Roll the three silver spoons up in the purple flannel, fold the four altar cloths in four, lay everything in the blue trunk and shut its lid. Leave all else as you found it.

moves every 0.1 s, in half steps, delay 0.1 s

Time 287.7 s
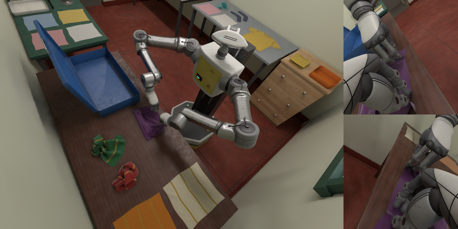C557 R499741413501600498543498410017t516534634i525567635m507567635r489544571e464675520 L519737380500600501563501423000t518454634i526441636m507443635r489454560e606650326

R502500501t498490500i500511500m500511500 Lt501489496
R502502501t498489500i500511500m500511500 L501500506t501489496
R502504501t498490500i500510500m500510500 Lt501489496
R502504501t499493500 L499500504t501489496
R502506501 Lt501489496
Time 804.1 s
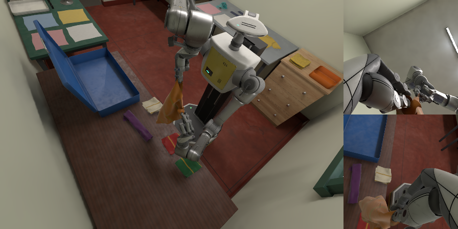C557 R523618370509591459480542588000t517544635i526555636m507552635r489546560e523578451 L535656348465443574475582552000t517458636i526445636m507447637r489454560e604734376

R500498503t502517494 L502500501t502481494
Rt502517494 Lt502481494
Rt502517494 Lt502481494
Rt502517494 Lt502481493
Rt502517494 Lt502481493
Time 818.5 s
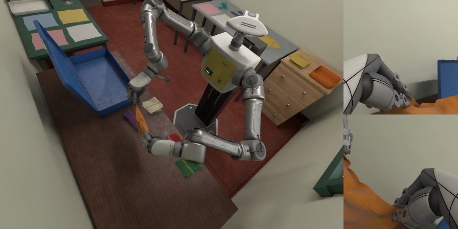C557 R472663368474593473436462433000t517544635i526555636m507552635r489546560e487601483 L492663322445559559583542536000t517457636i527445636m507447637r489454560e624672316

Rt502517494 Lt502482494
Rt502517494 Lt502482494
Rt502517494 Lt502482494
Rt502517494 Lt502482494
Rt502517494 Lt502482494
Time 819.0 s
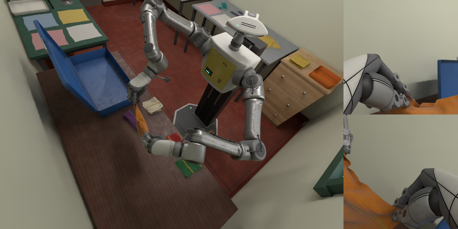C557 R472663368474593473436462433000t517544635i526555636m507552635r489546560e487601483 L492663322445559559583542536000t517457636i527445636m507447637r489454560e624672316

Rt502517494 Lt502482494
Rt502517494 Lt502482494
Rt502517494 Lt502482494
Rt502517494 Lt502482494
Rt502517494 Lt502482494
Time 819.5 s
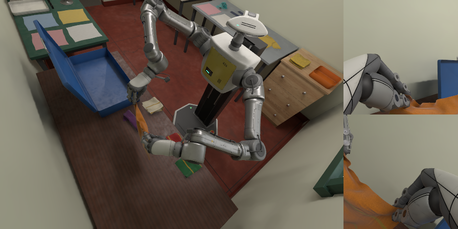C557 R472663368474593473436462433000t517544635i526555636m507552635r489546560e487601483 L492663322445559559583542536000t517457636i527445636m507447637r489454560e624672316

Rt502517494 Lt502482494
Rt502517494 Lt502482494
Rt502517494 Lt502482494
Rt502517494 Lt502482494
Rt502517494 Lt502482494
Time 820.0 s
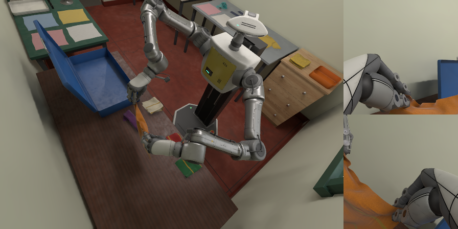C557 R472663368474593473436462433000t517544635i526555636m507552635r489546560e487601483 L492663322445559559583542536000t517457636i527445636m507447637r489454560e624672316

Rt502517494 Lt502482494
Rt502517494 Lt502482494
Rt502517494 Lt502482494
Rt502517494 L500498503500500503500t502482494
R502498504496502502500t502517494 L502498501499502507500t502482494
R501498506493500505500t502517494 L503500502500504510500t502482494
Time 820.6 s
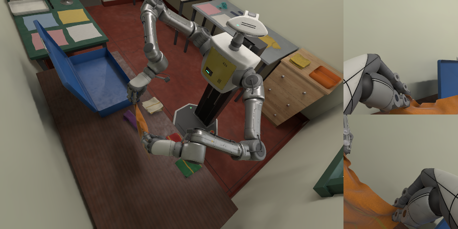C557 R472663369473593473436462433000t517544635i526555636m507552635r489546560e487601483 L492663322444558560583543536000t517457636i527445636m507447637r489454560e624673316

R502498507493500505500t502517494 L503500502501504511500t502482494
R502498507493500505500t502517494 L502498501501502511500t502482494
R501498506493500505500t502517494 L502498501501504511500t502482494
R501498506492500507500t502517494 L503498500500504513500t502482494
R501498506492500507500t502517494 L503500500500504513500t502482494
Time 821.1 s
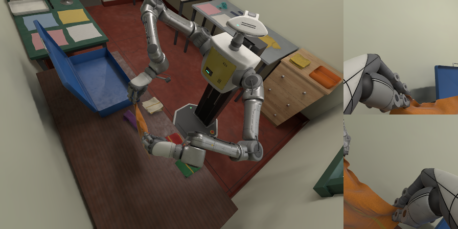C557 R472662369469589467438455435000t517544635i526555636m507551635r489546560e486602484 L492663321441551562579551534000t517457636i527445636m507447637r489454560e624679318

R501498506493502505500t502517494 L502500501500504513500t502482494e493520509
R502498507495502506500t502517494 L502498501501504511500t502482494
R502498507494500508500t502517494 L503498502501502511500t502482494
R502498507492500507500t502517494 L503500502501504511500t502482494
R501498506493500505500t502517494 L502498501501504511500t502482494
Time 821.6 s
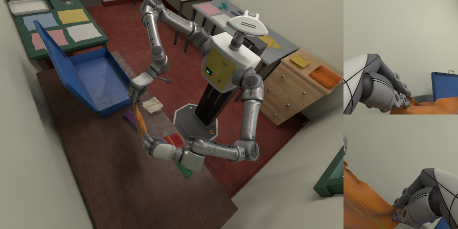C557 R472662370464585462441448439000t517544635i526555636m507551635r489546560e485603485 L492663321437544564574559532000t517457636i527445636m507447637r489454560e623684320

Rt502517494 L502498501t502482494
R500498503t502517494 Lt502482494
Rt502517494 Lt502482493
Rt502517494 Lt502482493
Rt502517494 Lt502481494
Rt502517494 Lt502481494
Rt502517494 Lt502481494
Rt502517494 Lt502481494
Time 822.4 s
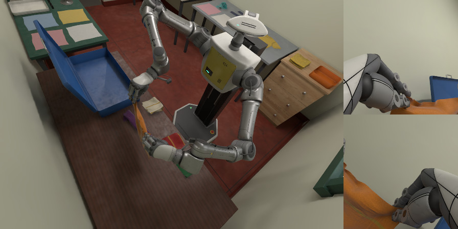C557 R472662370462584461442446440000t517544635i526555636m507551635r489546560e485604485 L493663321437541565572562531000t517457636i527445636m507447637r489454560e622686321

Rt502517494 Lt502481494
Rt502517494 Lt502482493
Rt502517494 Lt502482493
Rt502517494 Lt502482494
Rt502517494 Lt502481494
Rt502517494 Lt502481494
Rt502517494 Lt502481494
Rt502517494 Lt502481494
R501498506499498502500t502517494 L500498503500502503500t502482493
R501500506499496502500t502517494 L502498501501504506500t502482493
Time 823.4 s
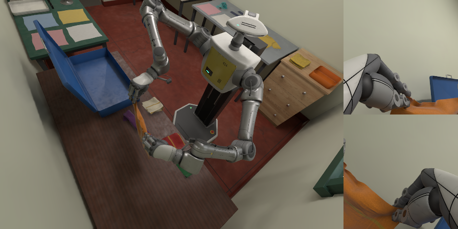C557 R472662370462584460442445439000t517544635i526555636m507551635r489546560e485604486 L493663321437541566572562531000t517457636i527445636m507447637r489454560e622686321

R499500507496494502500t502517494 L502498501502504507500t502482494
R498500506496494502500t502517494 L502498501505506507500t502481494
R499498507498494503500t502517494 L500498500505506507500t502481494
R501498506498494503500t502517494 L500500500503506505500t502481494
R501498506498494503500t502517494 L503498500502504507500t502481494
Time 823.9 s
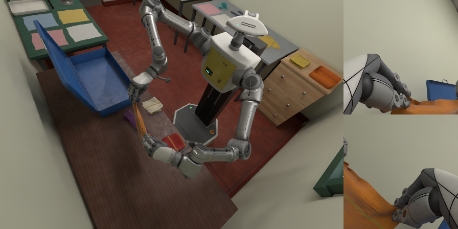C557 R471662371463582457447443438000t517543635i526555636m507551635r489546560e484605489 L493663320438535570570565530000t517457636i527445636m507447637r489454560e618690323

R499498507496494502500t502517494 L503498500502504507500t502481493
Rt502517494 L502498501503504505500t502482493
R499500504499498502500t502517494 Lt502482494
R500500503t502517494 Lt502481494
Rt502517494 Lt502481494
